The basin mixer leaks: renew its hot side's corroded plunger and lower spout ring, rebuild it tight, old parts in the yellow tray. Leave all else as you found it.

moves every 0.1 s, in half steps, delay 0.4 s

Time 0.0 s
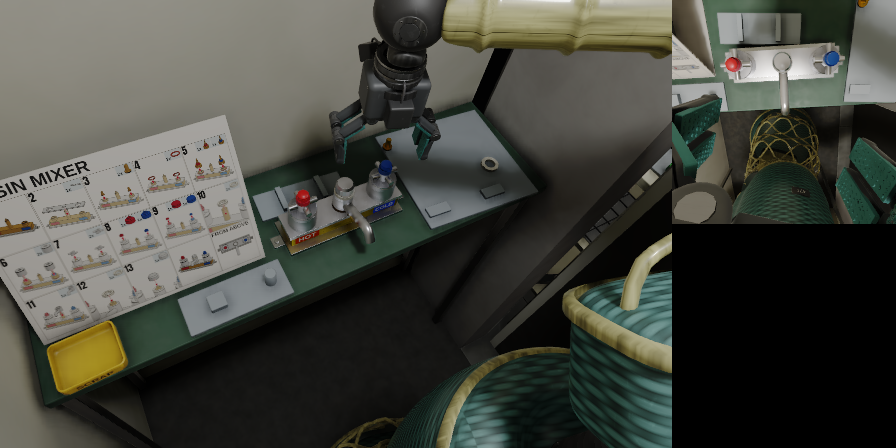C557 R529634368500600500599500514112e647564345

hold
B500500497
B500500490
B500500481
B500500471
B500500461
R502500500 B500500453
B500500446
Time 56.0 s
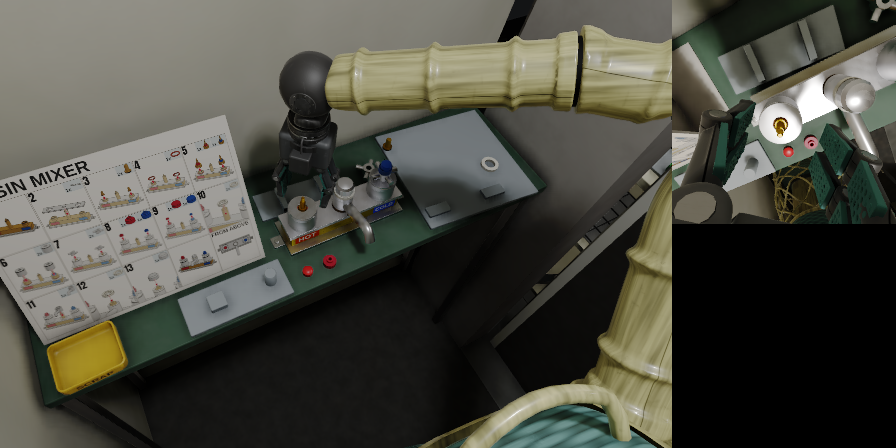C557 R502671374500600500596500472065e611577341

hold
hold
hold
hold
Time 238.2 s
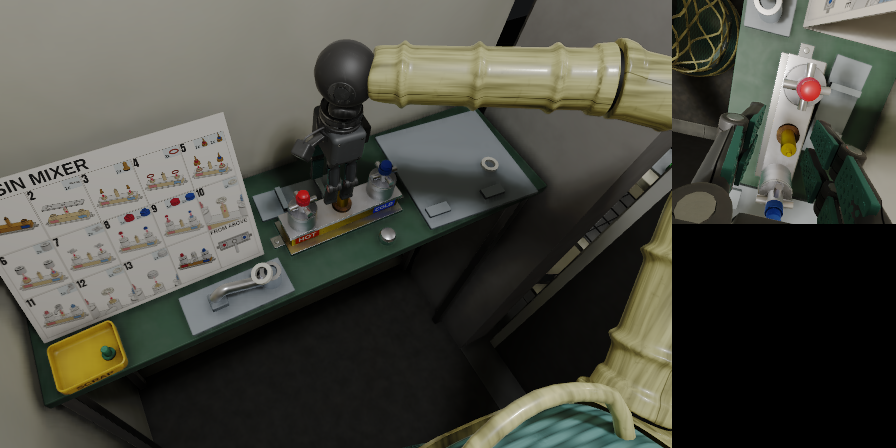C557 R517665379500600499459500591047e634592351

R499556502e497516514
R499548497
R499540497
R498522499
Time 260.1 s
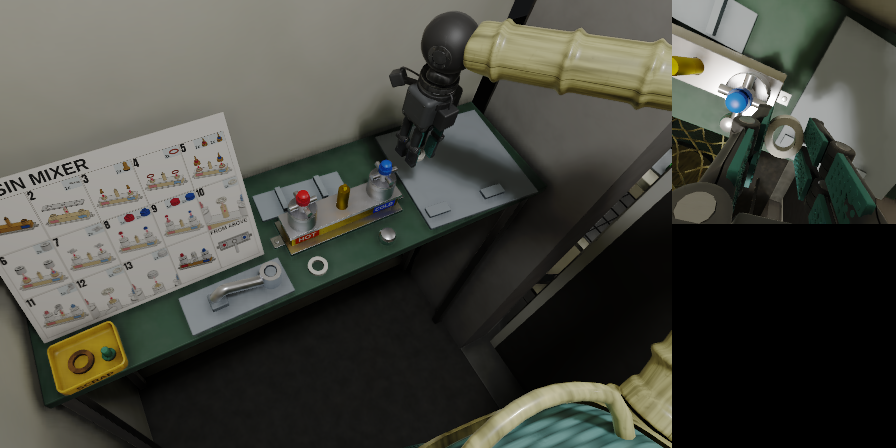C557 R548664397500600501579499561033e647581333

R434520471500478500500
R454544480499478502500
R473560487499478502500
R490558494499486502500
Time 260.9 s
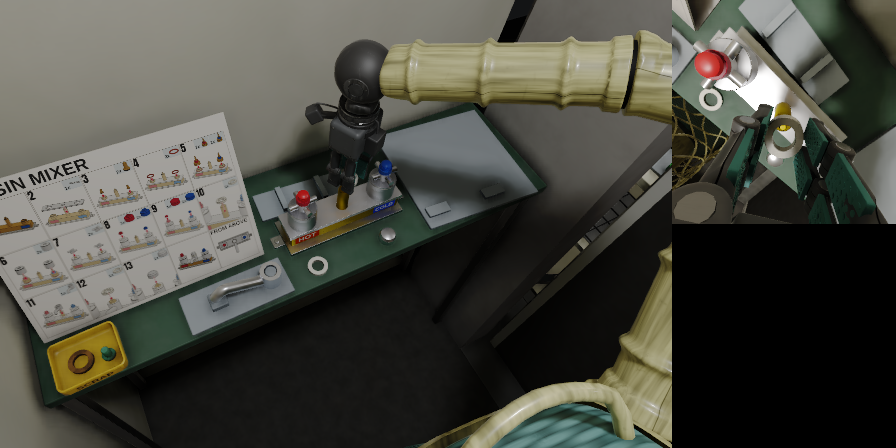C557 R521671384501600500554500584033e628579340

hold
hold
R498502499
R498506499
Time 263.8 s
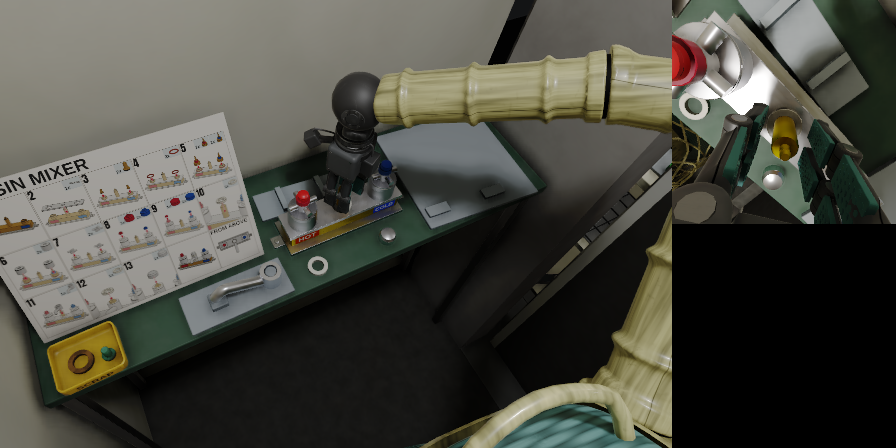C557 R521680384500600500553500585042e627582344

R474446473500468500500e495494496
R463466458500468500500e484494498
R449486442500464500500e471494504
R439502430498460499500e460496508
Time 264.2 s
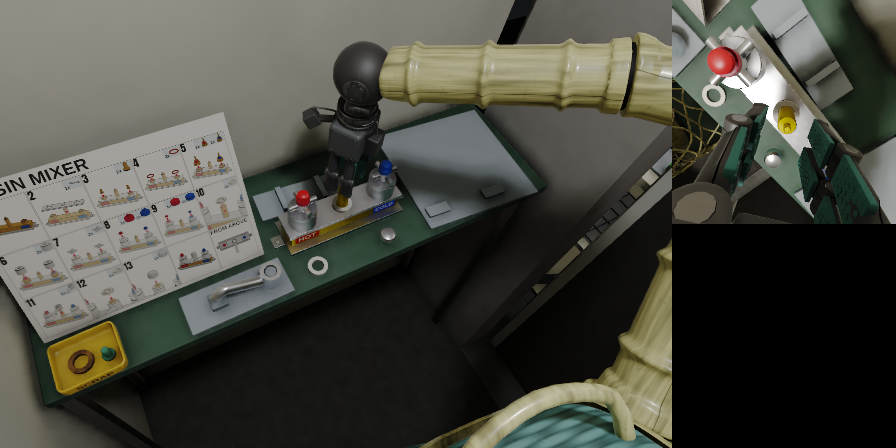C557 R520666383500600500542500591045e629580341

R436512426498460499500e453498512
R435520424500462500500e450500513
R436526426500464500500e447502514
R439532430499462502500e446506518
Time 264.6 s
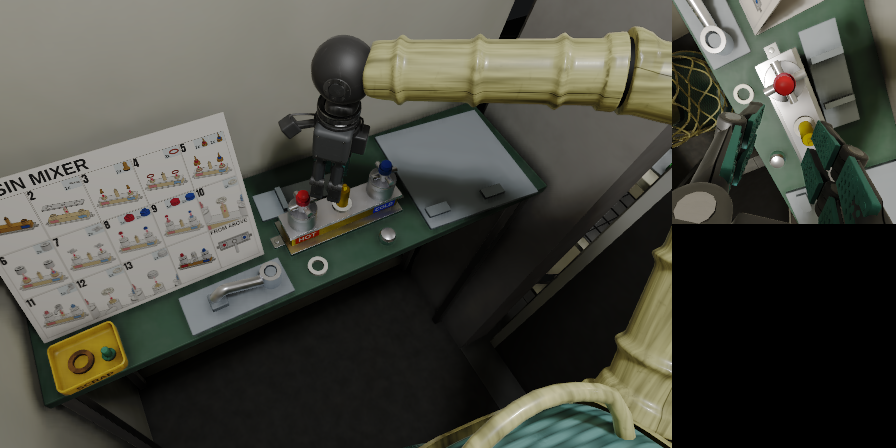C557 R511661373500600500519500598049e626579341

R451544445499462502500e453514523
R463558456499466502500e458522527
R475568469498468499500e464528531
R484570481500468500500e471532532
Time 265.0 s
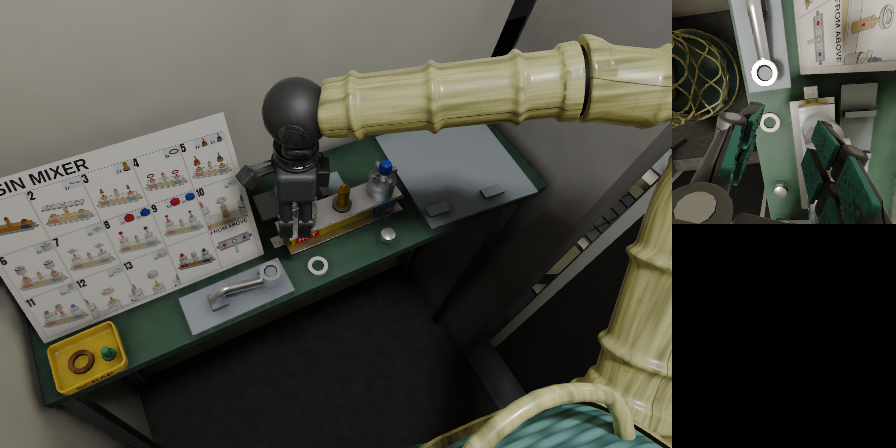C557 R497666356501600500489500599049e614579344

R491560490499474502500
R497546497499482502500
R500522500500490500500
R499506497
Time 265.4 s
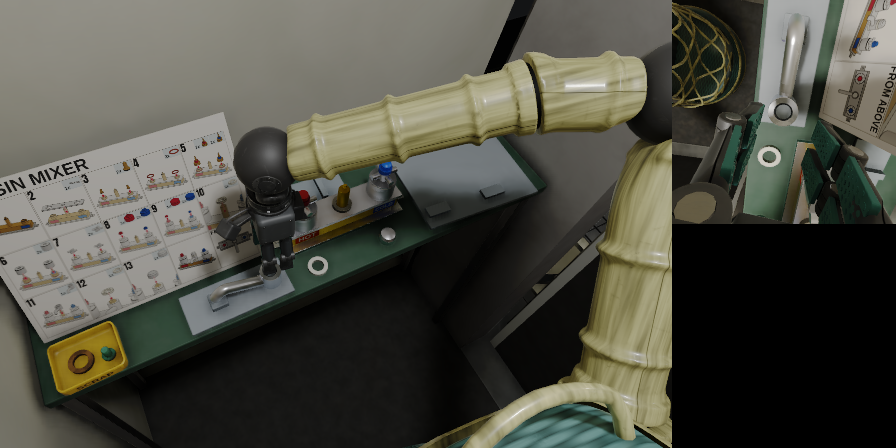C557 R490679347501600500463500593049e604583349

hold
hold
R500516500
R500530500
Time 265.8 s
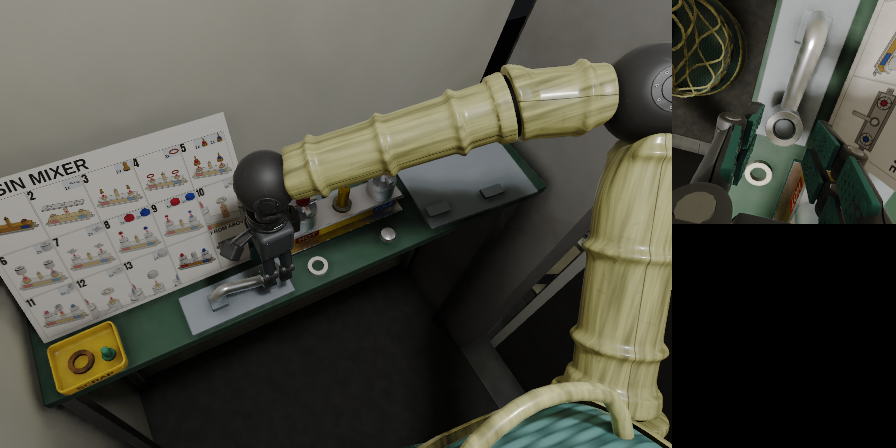C557 R489687347500600500452500588049e601587353

R500534500
R500530500e493512512
R500518500
hold
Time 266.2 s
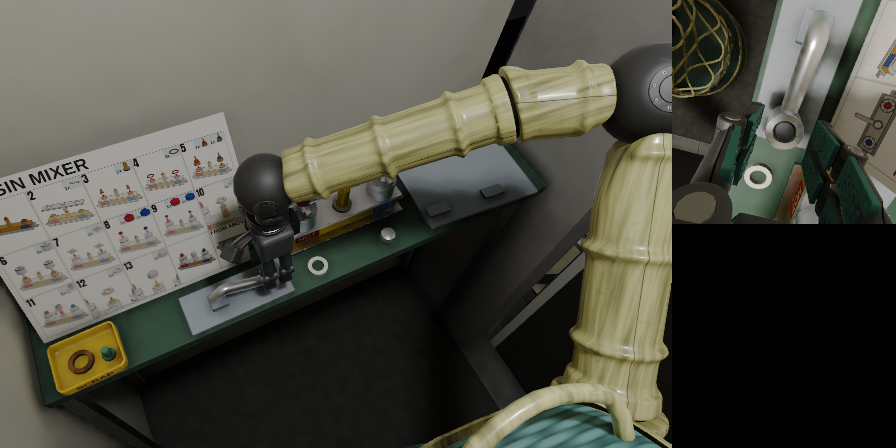C557 R489690346500600500452500588049e600588354

hold
R501500498500500500476
hold
hold
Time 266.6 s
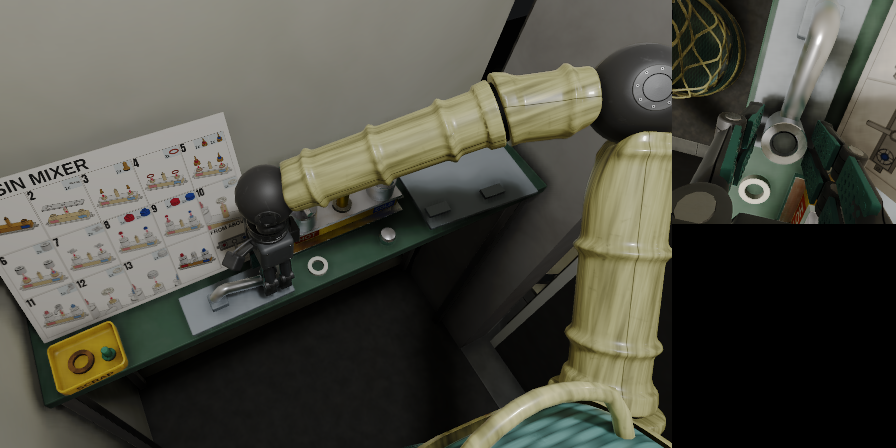C557 R489695347500600500452500588049e599590356

hold
hold
hold
R500482500
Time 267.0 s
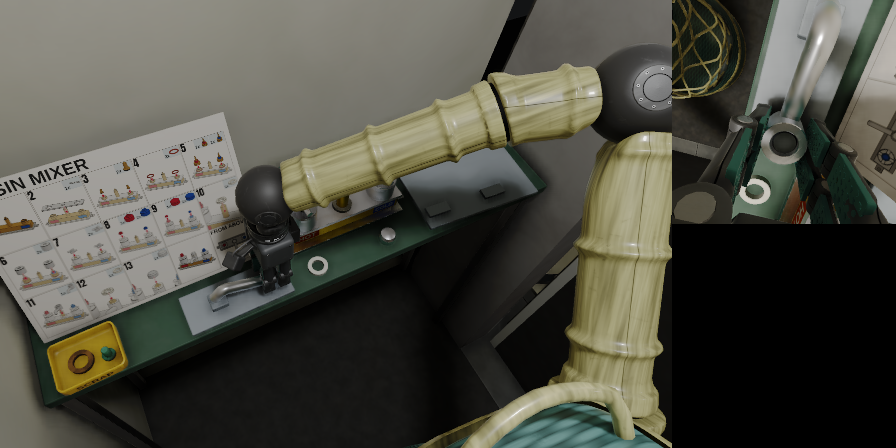C557 R489695347500600500452500588036e599590356

R500464500
R500450500
R500440500499496502500e521490489
R502422505500472500500e530500499
R508414512500448500500e536510505
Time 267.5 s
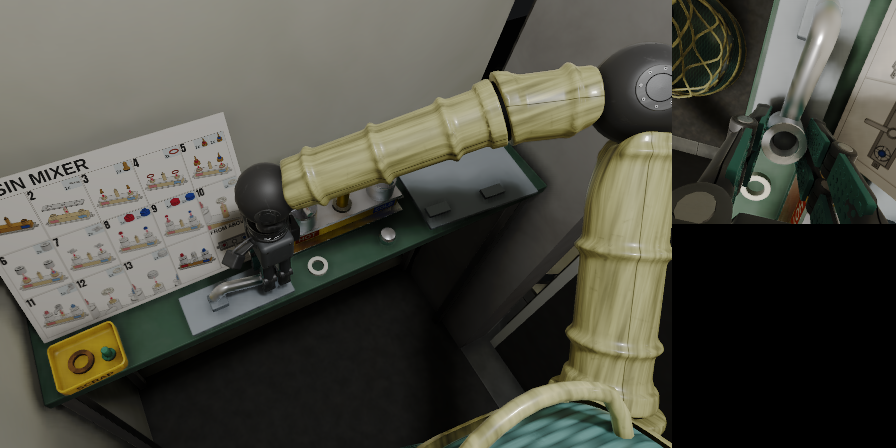C557 R489691347501600500452500588036e600588354

R520414525500438500500e547518512
R533422538500436500500e556526517
R547442556500436500500e562538522
R559462570500434500500
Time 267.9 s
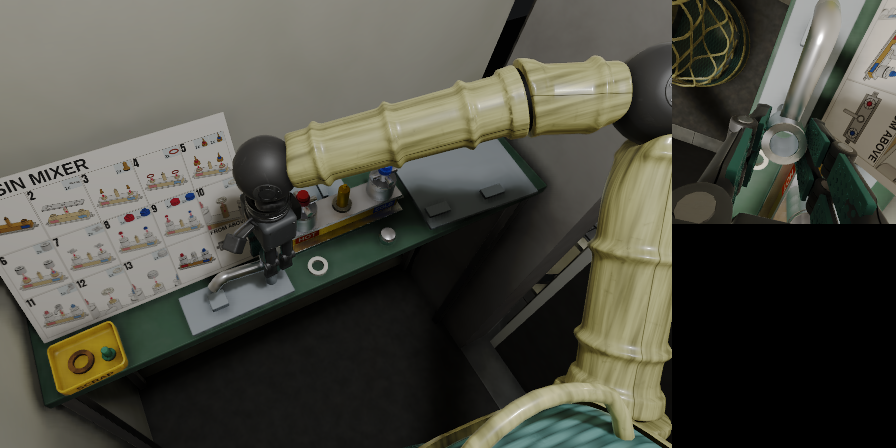C557 R490675348500600500435500576036e606588354

R565476576500436500500
R569482578500438500500
R567490577501436498500e560556521
R566496579501432498500
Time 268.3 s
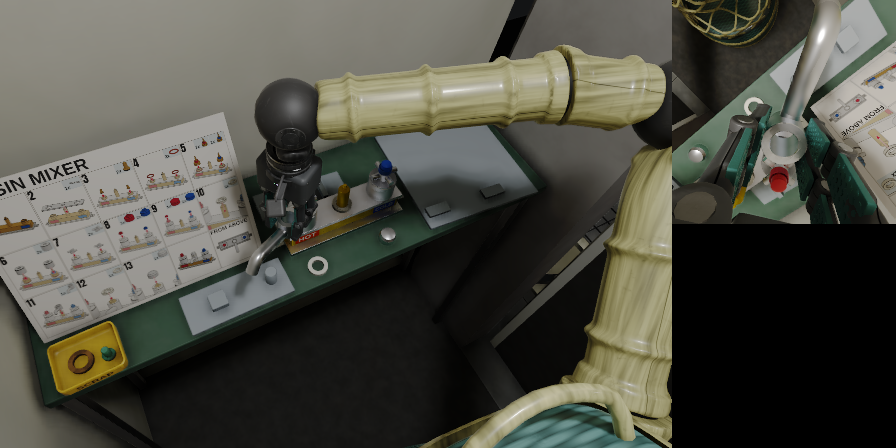C557 R500662359500600500406500535036e620596358

R556512566500438500500
R542526548500448500500
R522534526501460498500e518538515
R508536512501470498500
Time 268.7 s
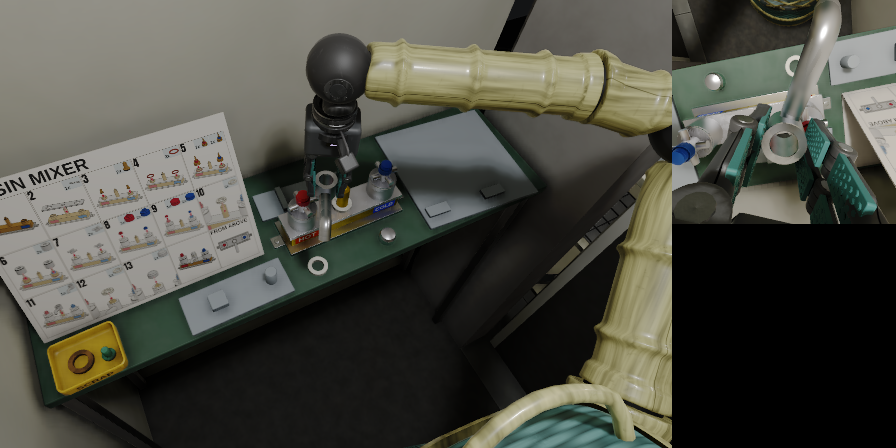C557 R515659377500600500401500486036e634607362

R503524503500484500500
hold
hold
R498498499
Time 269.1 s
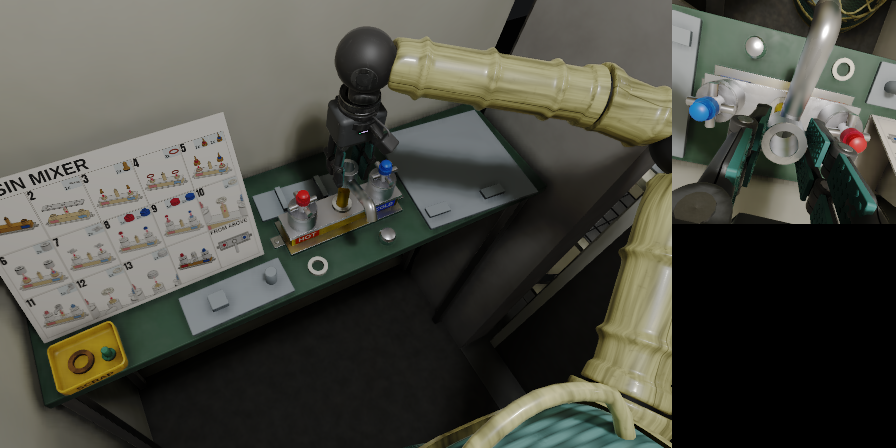C557 R521666384500600500411500455036e640616365

hold
R498502499
R497506501
R497516501
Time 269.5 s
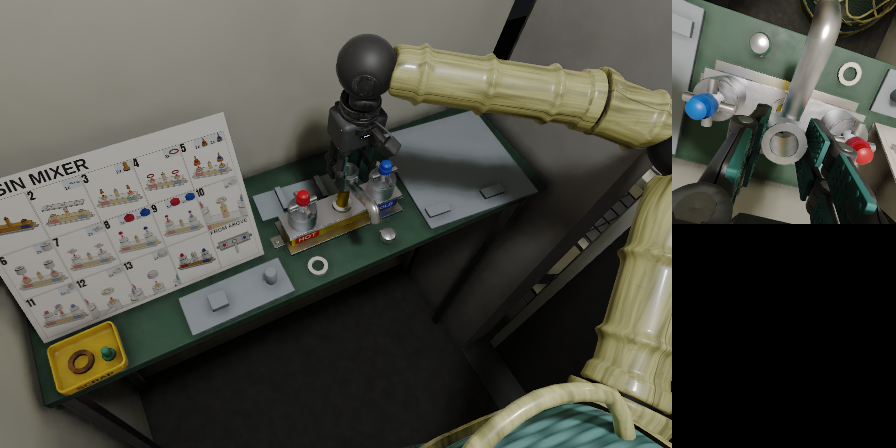C557 R521667384500600500412500453036e640617365

R498524499
R501522498500498500500
R501518498
hold
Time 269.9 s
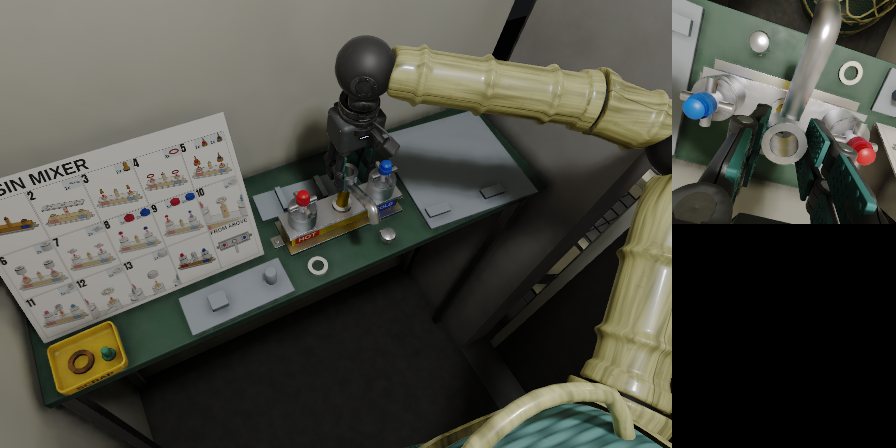C557 R521669385500600500412500453036e640617365

hold
R498498499
hold
R500502500
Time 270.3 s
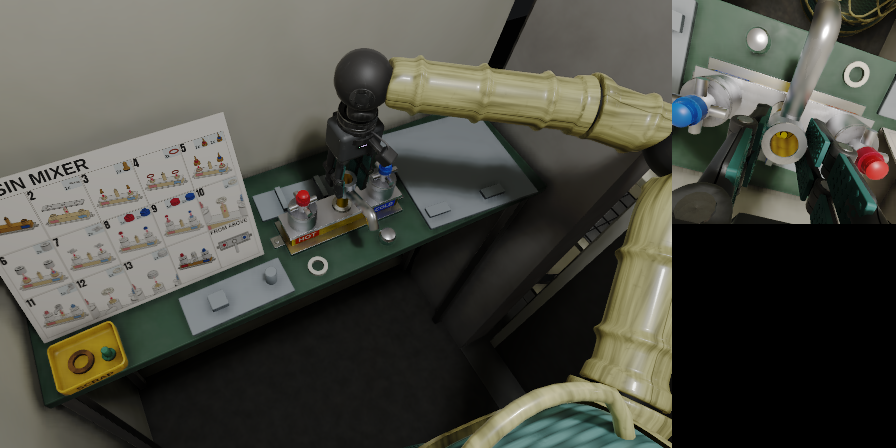C557 R521673384500600500412500452036e640618366

R500512500
R500524500e499516508
R500536500
R501540498
R499532497
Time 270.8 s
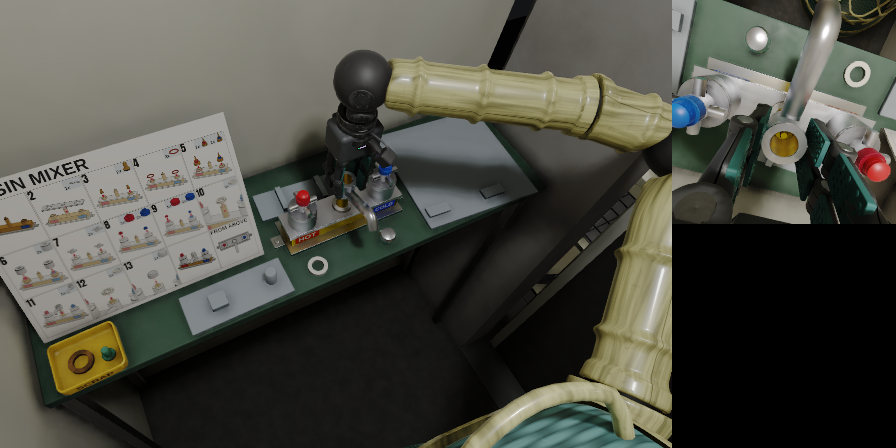C557 R521674385500600500412500452036e640619366

R499518497
hold
R500500500
hold
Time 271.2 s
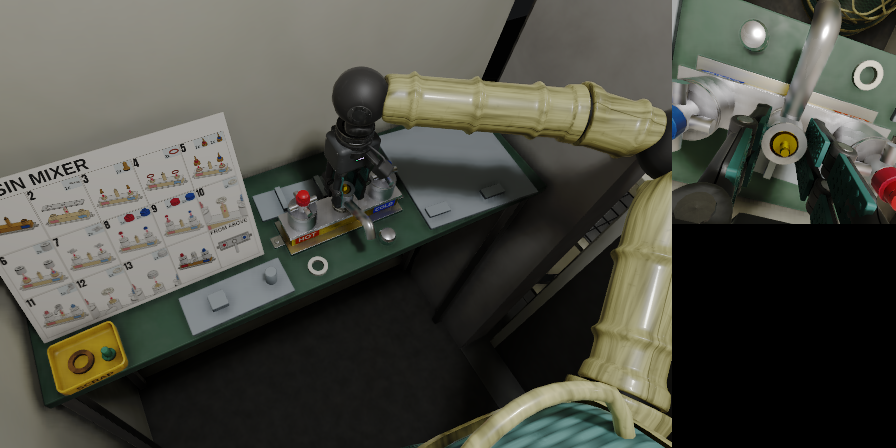C557 R521682385500600500412500452036e640622368

hold
R500502500500500500511
hold
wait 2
R498490499
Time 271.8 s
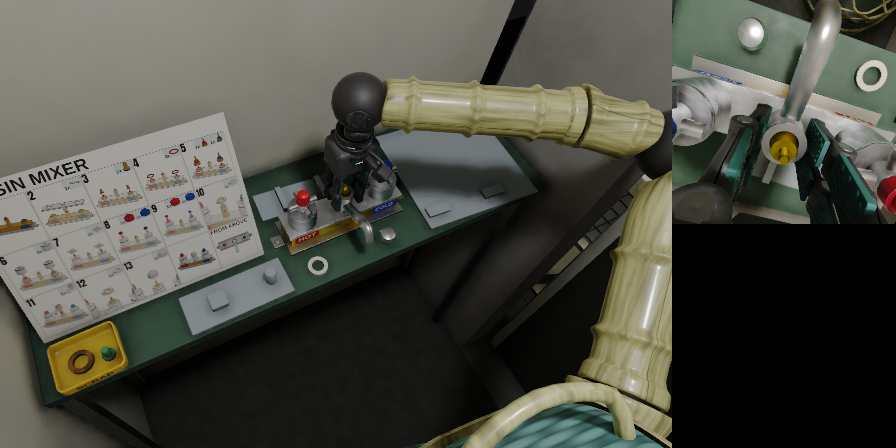C557 R521683384500600500412500452036e640623368

R498472499
R500454500e498486493
R501442498e497482492
R497440492501498498500e495478492
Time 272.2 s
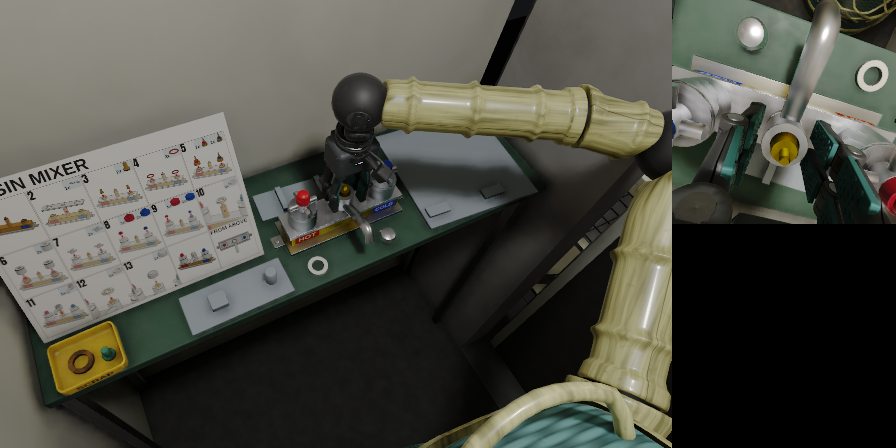C557 R521683385500600500412500452047e641623368

R491442479500496500500
R482456457500494500500
R474472432500494500500
R468492421500492500500e475480499
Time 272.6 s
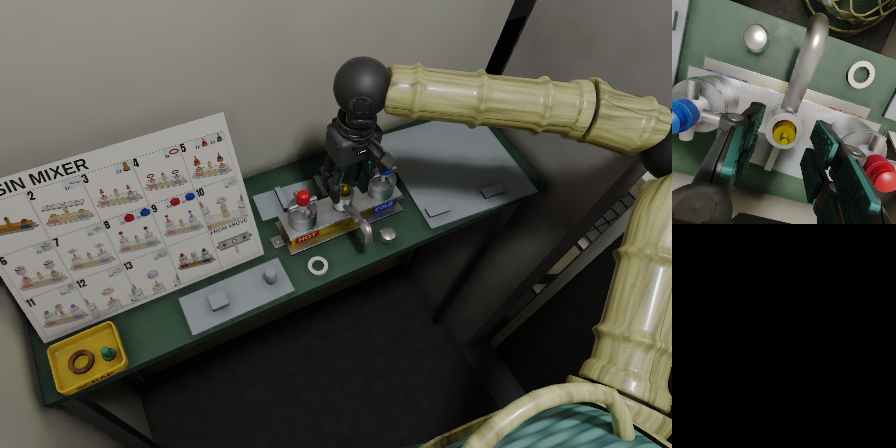C557 R521675385500600500412500452047e640620367

R469512419498492499500e473490503
R475536431498494499500e476500508
R480556445500494500500e480512514
R485570460500492500500
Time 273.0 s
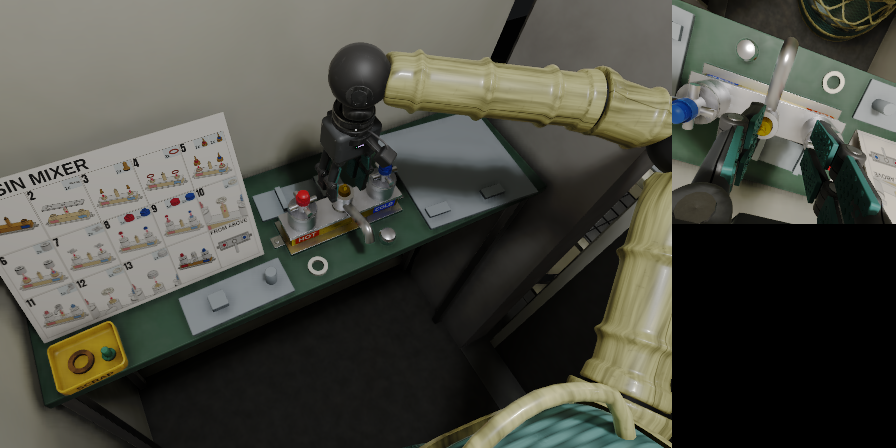C557 R518665375500600500414500449047e638613364

R489578472498492499500
R494578483497494501500
R496578488499494502500e492538521
R498572493500494500500
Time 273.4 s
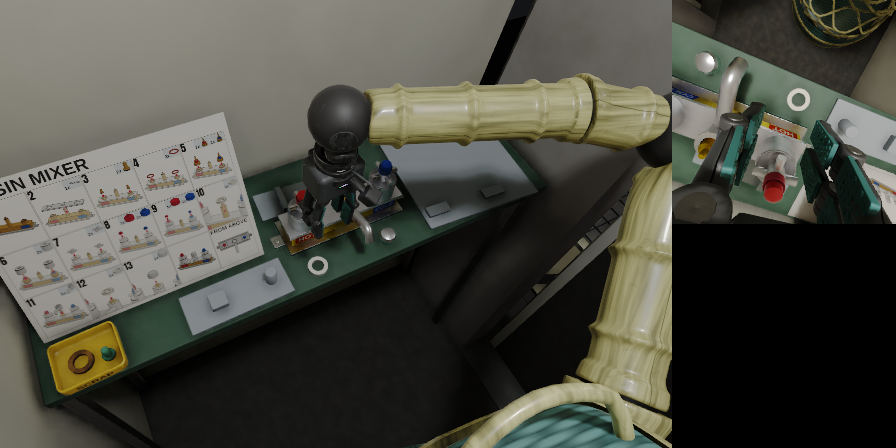C557 R512674359500600501417501444047e631614367

R499560497500496500500
R498536499500498500500
R501514498500498500500
hold
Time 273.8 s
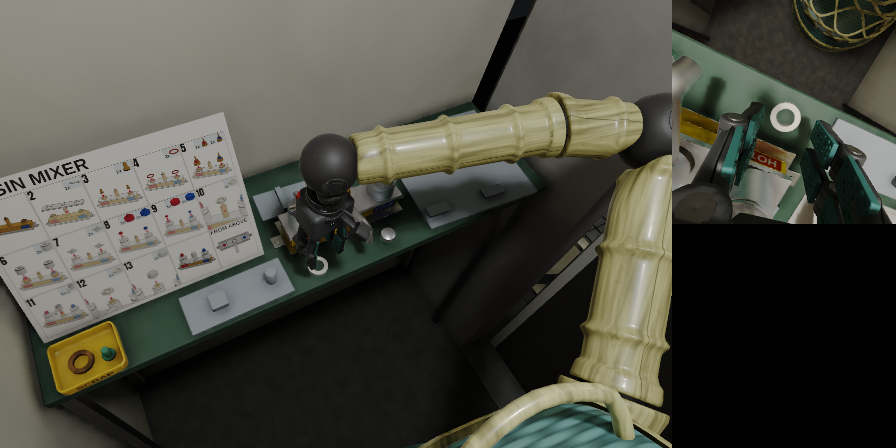C557 R511691355500600500421500439047e629621371

hold
hold
hold
R500510500
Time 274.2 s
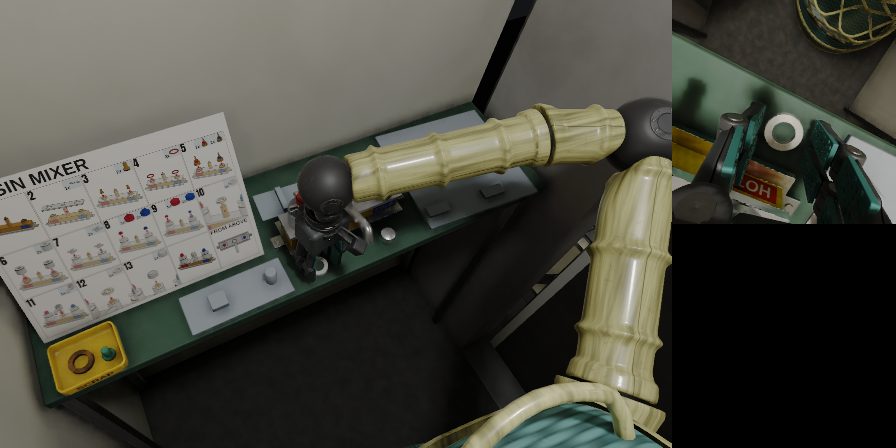C557 R510698355500600500422500438047e628622372

R500518500
R498518499e500512506
R498512499e500512506
R500506500
hold
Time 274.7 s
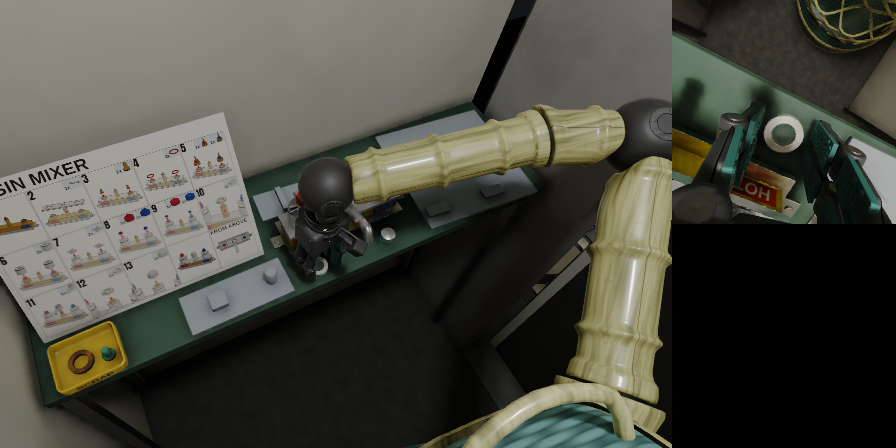C557 R511700355500600500422500438047e628623372

hold
hold
R500500500500500500490
R500500500500500500490
R500500500500500500490
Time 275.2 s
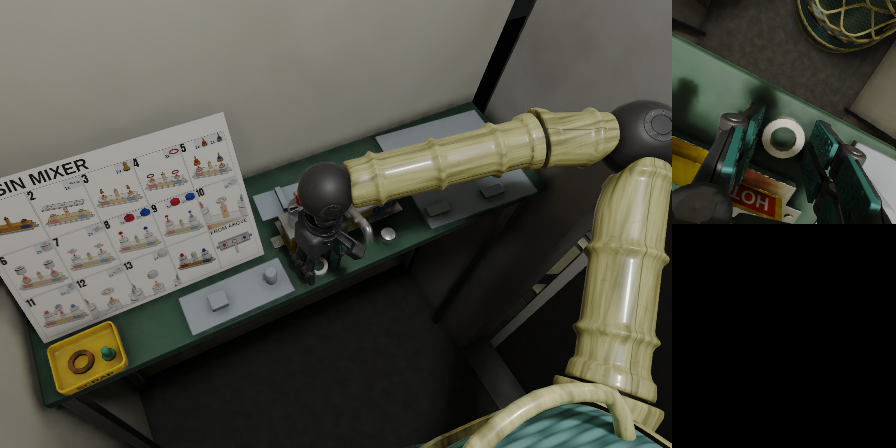C557 R510702355500600500422500438047e628625373

R500500500500500500497
R500500500500500500495
R500500500500500500490
R500500500500500500505
R500500500500500500510
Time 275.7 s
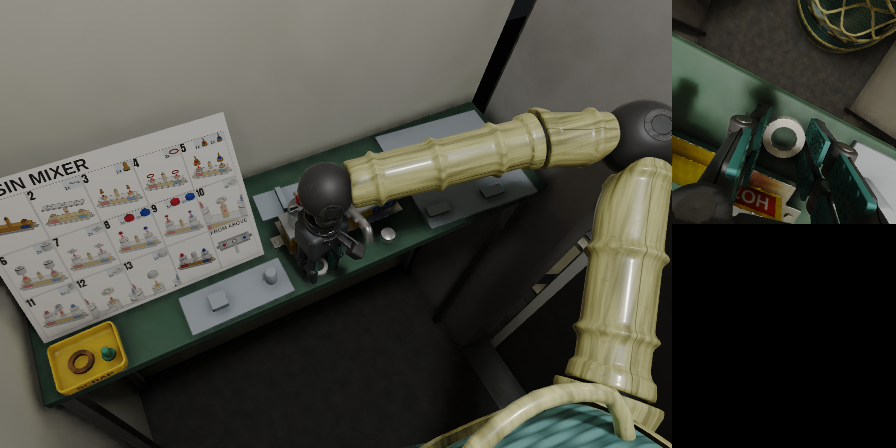C557 R510701355500600500422500438034e628624373

hold
hold
hold
hold
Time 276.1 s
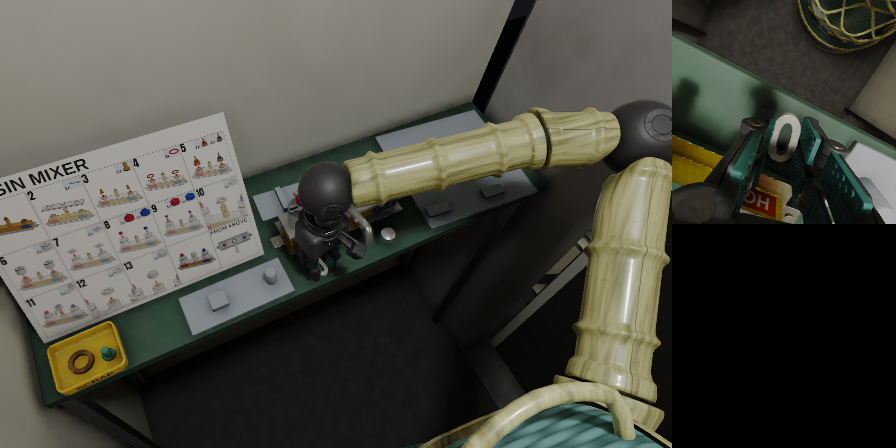C557 R510701355500600500422500438035e628624373

R498494499
R498484499
R500454500500504500500
R501424503500508500500e511470483
R503406510500508500500e514466480
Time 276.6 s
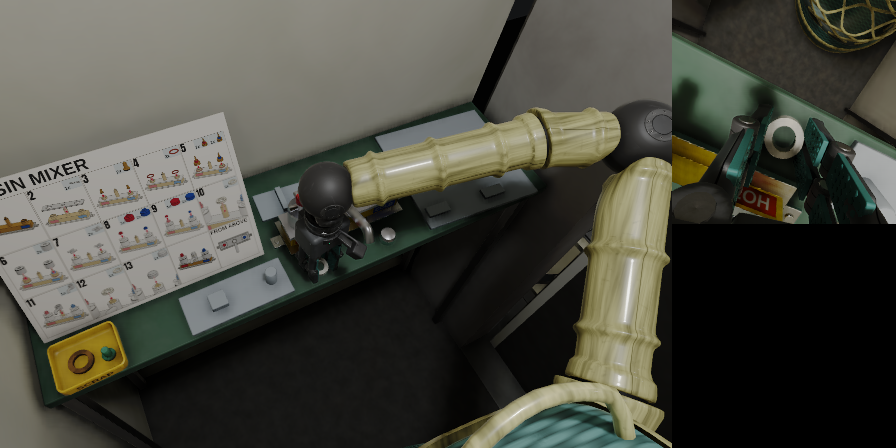C557 R511701355500600500422500438033e628624373

R506404517500508500500e515464478
R510408530500508500500e519468479
R515420540500508500500e518478481
R518442554500508500500e520490486
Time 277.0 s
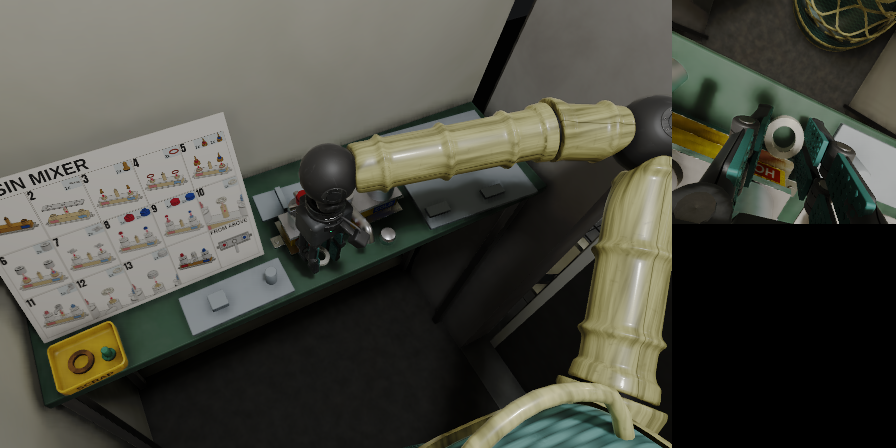C557 R511689356500600500420500441033e629620370

R523464564500508500500e520500493
R530486578501508498500e524510499
R532502585501508498500e523520502
R526518568500506500500
